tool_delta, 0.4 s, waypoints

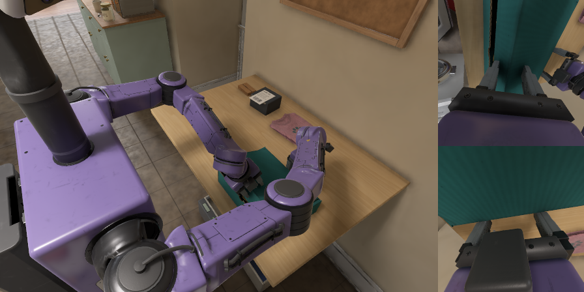R 294 735 564, 6 100 4, -52 0 85, 94. L 104 659 473, 38 90 23, 76 -44 47, 49. Base. Camera 795, 0 71 71, 100 0 0

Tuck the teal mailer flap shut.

R500500501500500499499 L500491515490500500499 B500500500
